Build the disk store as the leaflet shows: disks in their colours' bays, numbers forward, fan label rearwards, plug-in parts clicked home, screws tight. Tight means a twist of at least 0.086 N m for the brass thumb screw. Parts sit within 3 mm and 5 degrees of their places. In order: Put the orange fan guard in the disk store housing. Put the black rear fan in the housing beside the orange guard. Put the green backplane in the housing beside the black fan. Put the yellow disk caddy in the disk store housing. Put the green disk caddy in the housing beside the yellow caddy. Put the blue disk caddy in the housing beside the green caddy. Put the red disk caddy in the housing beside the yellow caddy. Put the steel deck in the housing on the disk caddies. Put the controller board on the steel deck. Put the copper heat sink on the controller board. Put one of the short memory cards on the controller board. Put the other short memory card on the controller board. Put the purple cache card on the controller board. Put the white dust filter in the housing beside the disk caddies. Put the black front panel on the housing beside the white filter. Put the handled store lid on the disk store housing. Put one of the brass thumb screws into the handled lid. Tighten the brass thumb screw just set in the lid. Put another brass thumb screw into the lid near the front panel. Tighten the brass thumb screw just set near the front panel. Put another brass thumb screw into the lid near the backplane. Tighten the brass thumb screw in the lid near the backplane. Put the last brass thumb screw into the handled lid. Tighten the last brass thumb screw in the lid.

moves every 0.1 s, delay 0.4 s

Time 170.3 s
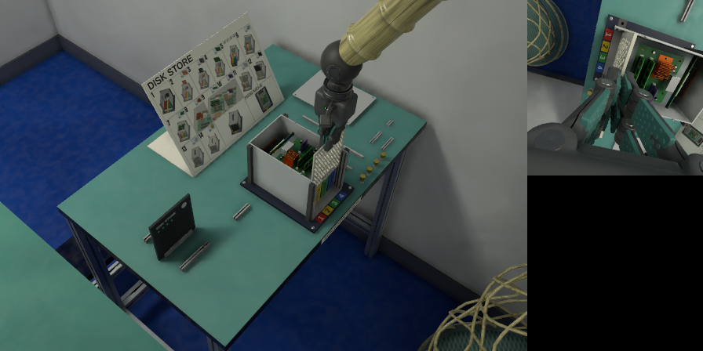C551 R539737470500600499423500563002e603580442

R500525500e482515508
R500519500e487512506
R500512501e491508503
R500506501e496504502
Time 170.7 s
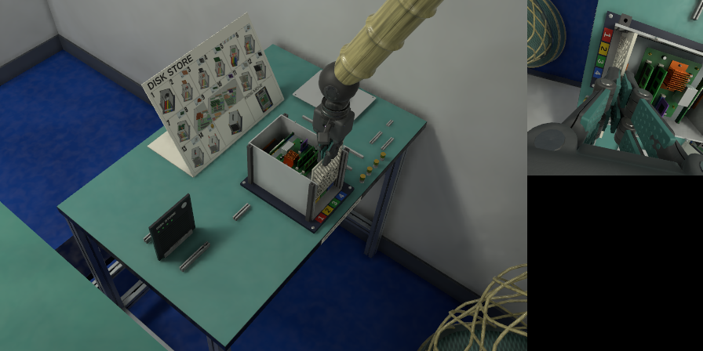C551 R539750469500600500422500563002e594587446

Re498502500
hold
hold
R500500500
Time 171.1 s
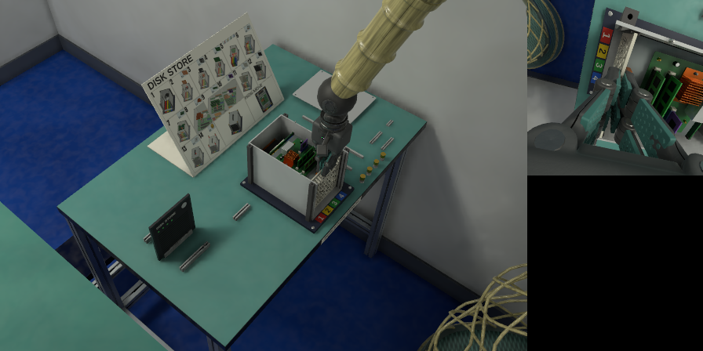C551 R539758469500600500422500563002e588592448

hold
hold
hold
hold
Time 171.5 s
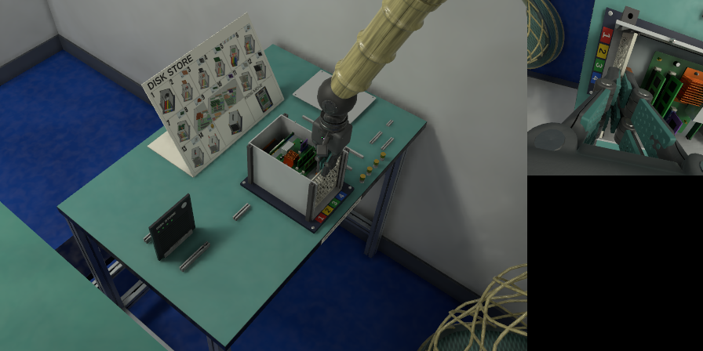C551 R539758469500600500422500563002e588592448

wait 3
R500500500500500500510
R500500500500500500509
hold
hold
R500497499
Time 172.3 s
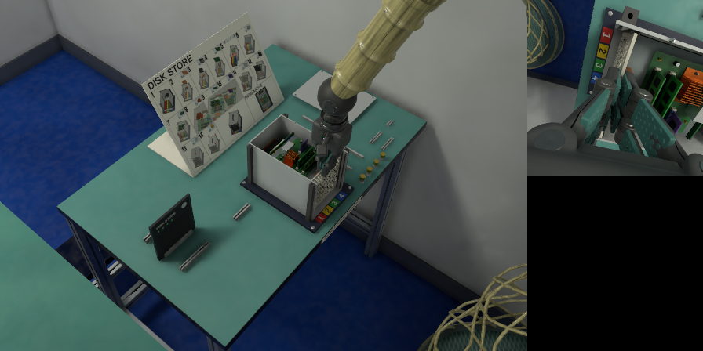C551 R539758469500600500422500563002e588592448

R500489500
R499480500500500500517
R494470498
R486468494
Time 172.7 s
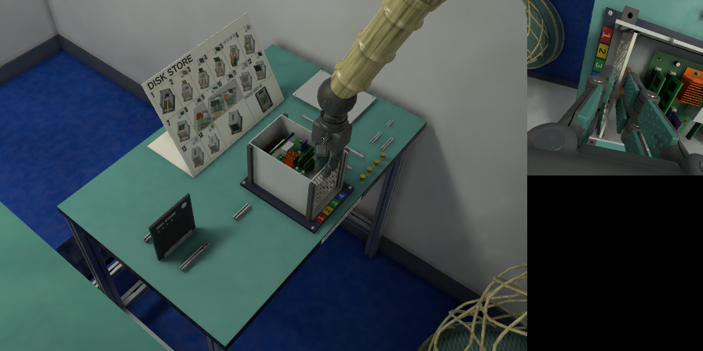C551 R539758470500600500422500563015e588592448

R469477488
R455490483e487512479
R448498482e479519479
R448501482e477522483
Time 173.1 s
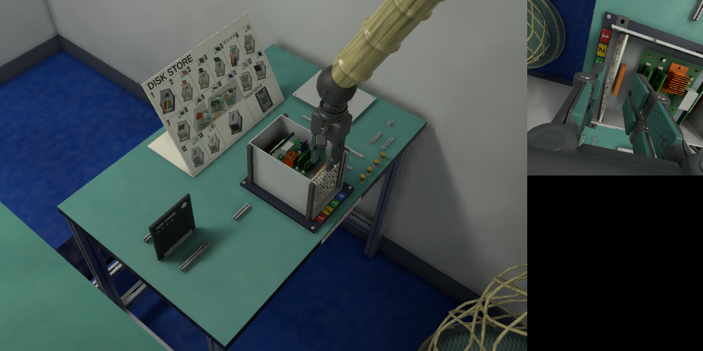C551 R537748469500600500423500563032e593588446

R449502482e477523486
R450503482e477525488
R449505482e477527489
R449507482e476529490
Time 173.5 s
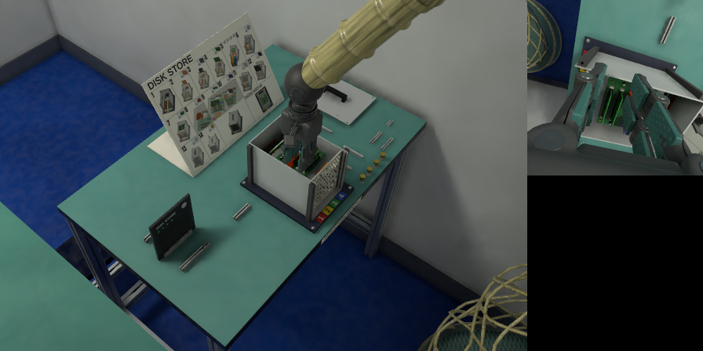C551 R518744462501600500423501563032e590591437

R450507483e476530491
R450507483
R449507482
R449507482
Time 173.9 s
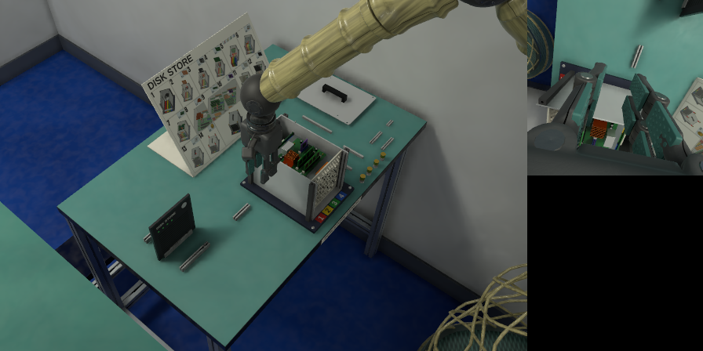C551 R495746454501600500422501563032e579602431

R449507483
R450507483
R452507483e479545496
R456507485
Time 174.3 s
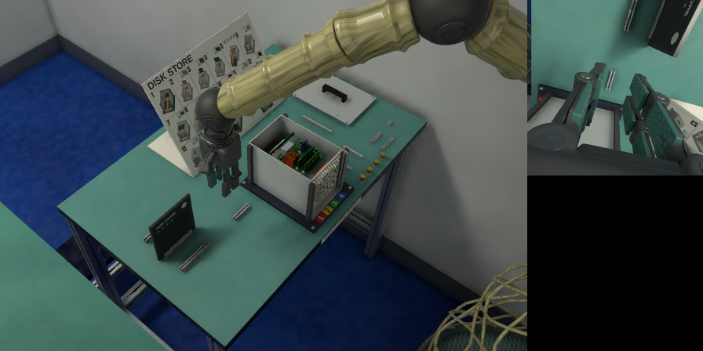C551 R473749447501600500422501563032e568617428

R467505488
R478503494
R490500498
R498500500
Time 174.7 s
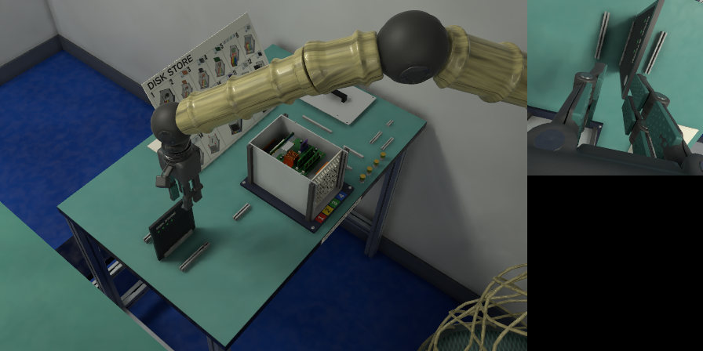C551 R452752439501600500422501563032e558635427

hold
hold
R500507500500501501497
R500514499
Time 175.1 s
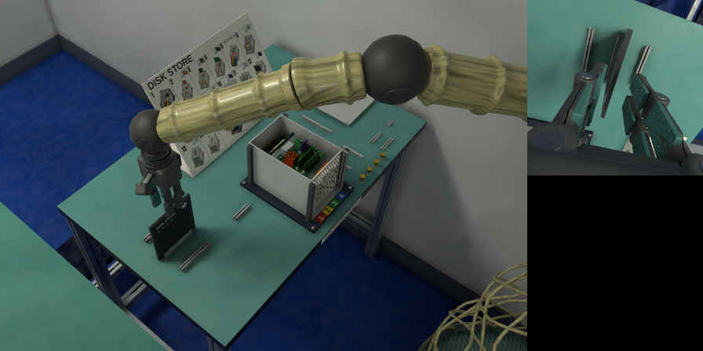C551 R443753436501600500422501563032e554648428

R501516499
R500514499
R501508500
hold
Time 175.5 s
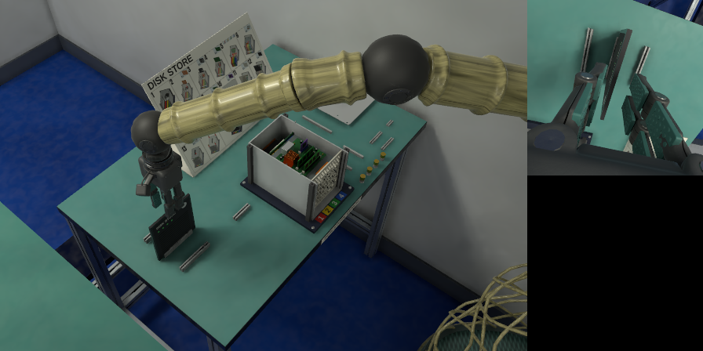C551 R444755436500600500423500564029e554647428

hold
R500499500500500500471
hold
R500500500
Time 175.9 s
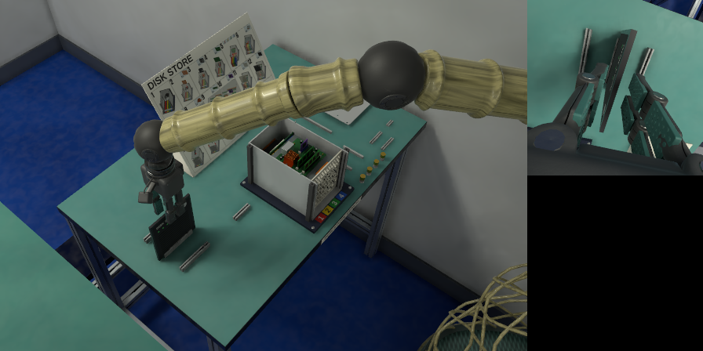C551 R444760436500600500423500564029e553651428

hold
hold
hold
hold
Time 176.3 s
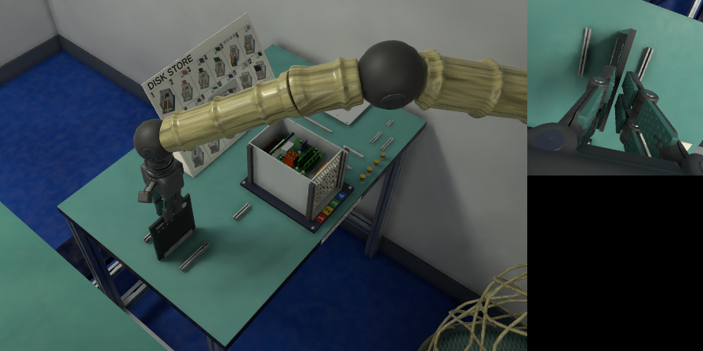C551 R444760436500600500423500564006e553650428

hold
hold
hold
R500499499
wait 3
R501489500
R502478500
R507465502
R516460504
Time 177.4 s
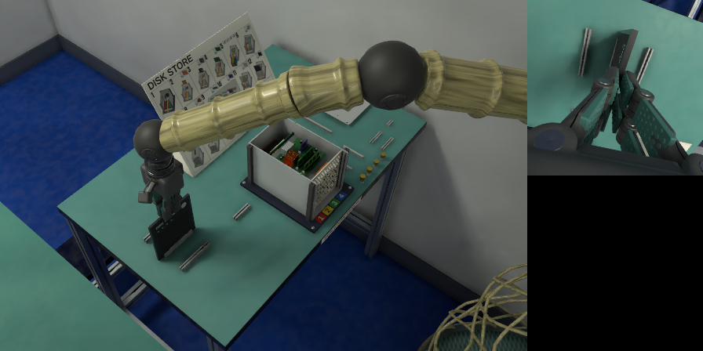C551 R444760436499600500423500564006e553650428

R528461508501500499500
R540468512
R545471514e528446506
R546470514e529449508
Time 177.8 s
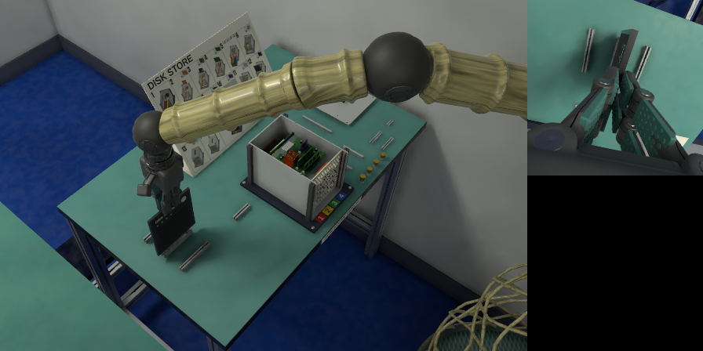C551 R445752436499600500423500564006e555644428

R545470514501500498500e531454504
R545471514e531458501
R545471513e533460500
R545471514e534462500
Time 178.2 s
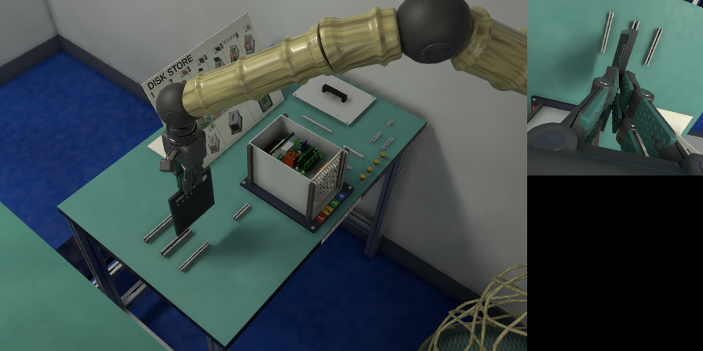C551 R460737441499600501423499564006e566621427

R545471515501499499500
R545472515
R547477514501500498500
R550483515
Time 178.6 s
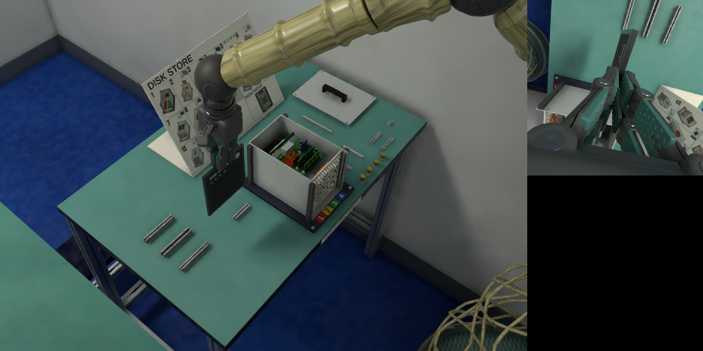C551 R479724447500600502423499564006e580602428

R551489516e534475501
R552494517501500499500
R553497517
R552499517501499498500
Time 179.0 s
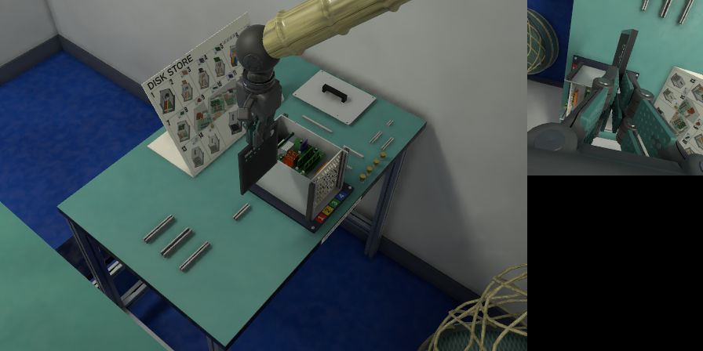C551 R499713454501600503423499564006e596587429

R549504516
R543510514501500499500e518490503
R527515509e505497500
R511516503
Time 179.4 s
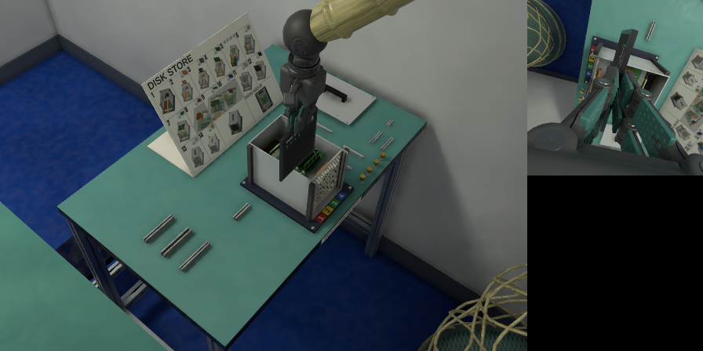C551 R522709461501600504423499564006e611576431

R502511501
hold
R501499500
hold
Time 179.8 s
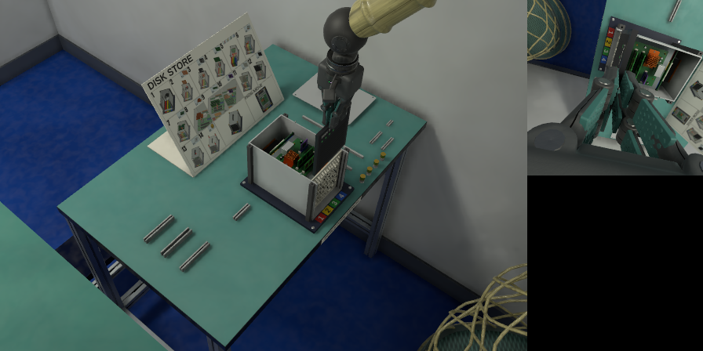C551 R539712466502600504423499563006e619571433

R500500499
R500503500
R500504501
R501504501499500500500
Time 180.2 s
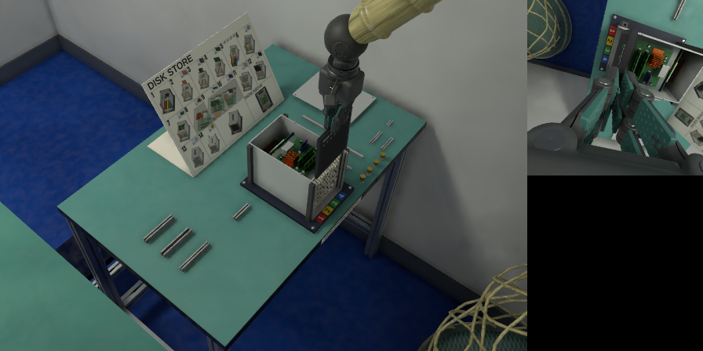C551 R540716467502600505423499563006e617572433

R500505500
R500505499
R499504498
R499503498
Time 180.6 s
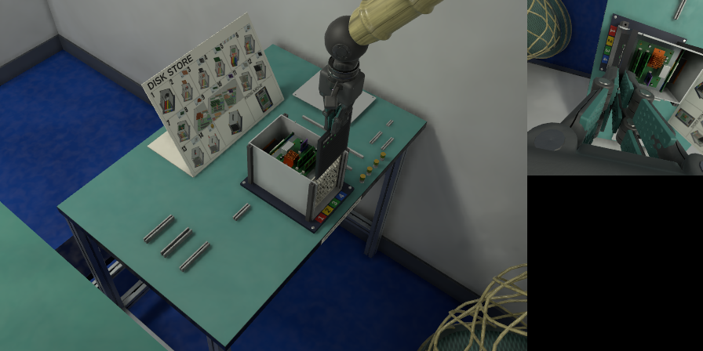C551 R540717467503600505423499563006e617572434

R499505498
R500507499499500501500
R499499500500500500500
hold
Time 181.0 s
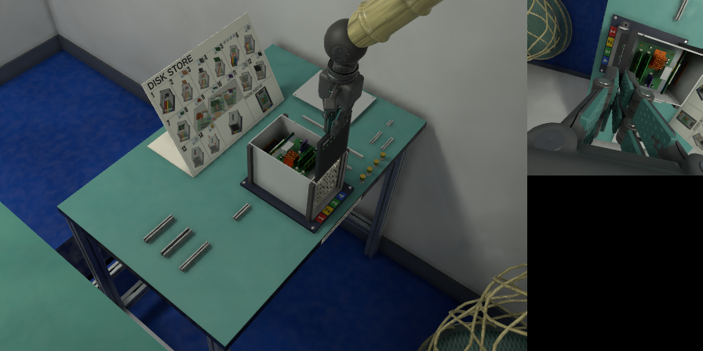C551 R540719467503600504423500563006e615573435

hold
hold
hold
R500500499
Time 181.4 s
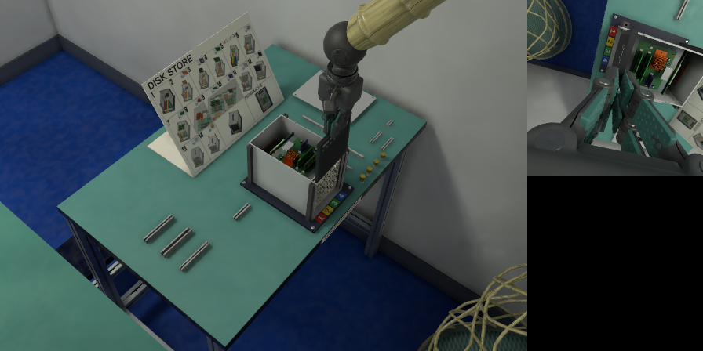C551 R540720467503600505423499563006e615573434

R500500499
R500501499
R499502499
R499504499
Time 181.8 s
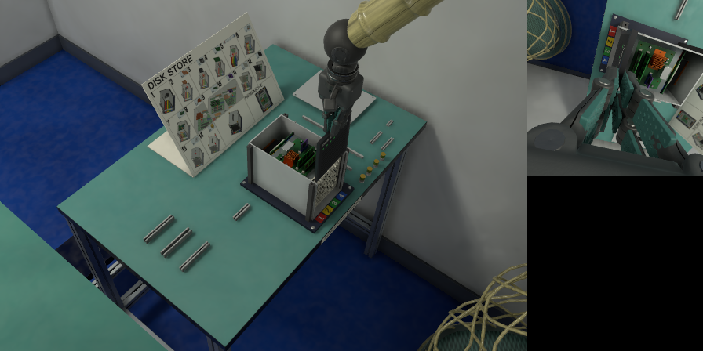C551 R540719467503600504423499563006e615573435

R500505500499500501500
R502505501
R500500500500500500500
R499500499499500500500
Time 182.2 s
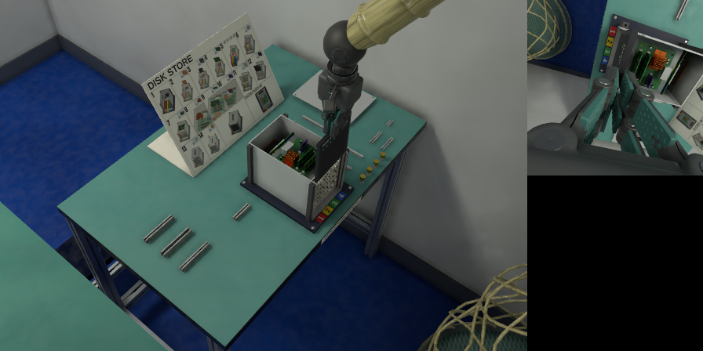C551 R540720467503600504423499563006e614573434

hold
hold
hold
hold
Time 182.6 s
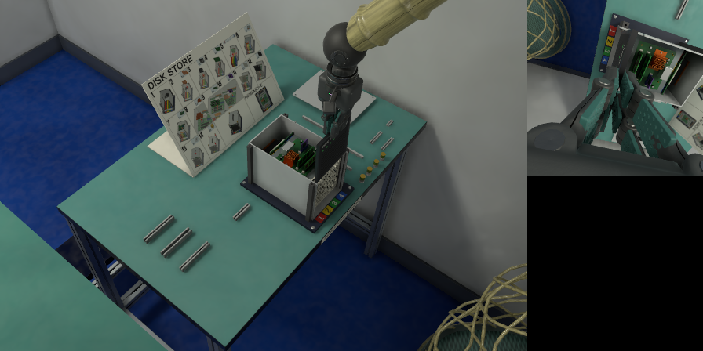C551 R540720467503600505423499563006e614574434

R500496499
R500491499
R501489499
R501490500
